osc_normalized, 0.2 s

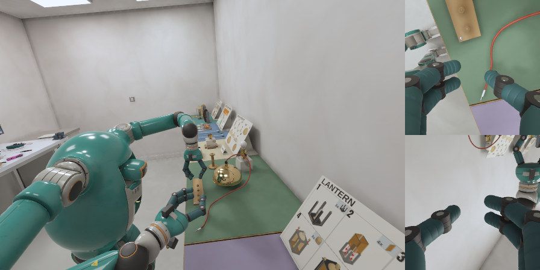R 421 -264 298, 57 82 -1, -82 57 1, 28, tips 0 -23 146, 12 22 147, -12 22 147. L 411 57 184, 1 -1 -100, 95 -31 1, 28, tips 0 23 145, 12 -22 147, -12 -22 147. Base. Camera 453 -738 643, 1 95 -30, 99 -5 -10

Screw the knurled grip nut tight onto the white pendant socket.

[0.000, 0.000, 0.000, 0.000, 0.000, 0.000, 0.55, 0.000, 0.000, 0.000, 0.000, 0.000, 0.000, 0.000, 0.000, 0.000, 0.051, 0.241, 0.054, 0.000, 0.003, 0.124, 0.55, 0.000, 0.000, 0.000, 0.000, 0.000, 0.000, 0.000, 0.000, 0.000, 0.000, 0.000, 0.000]
